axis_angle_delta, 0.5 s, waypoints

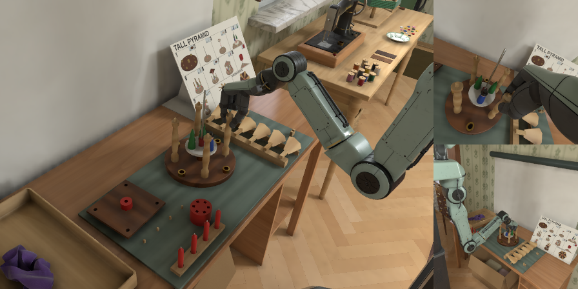R 577 14 171, 5 17 -98, 99 -11 4, 2, tips 20 40 149, 22 69 150, 8 54 76, -13 51 67. Base. Camera 30 777 821, 48 -62 -62, -75 -66 8

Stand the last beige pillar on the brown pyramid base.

position: -0.1 0.0 -0.9; gripper: 0.0; thumb: 0.2 1.1 -0.3; index: 0.2 -1.1 -0.4; middle: 0.0 0.0 0.0; ring: 0.0 0.0 0.0
base: 0.0 0.0 0.0
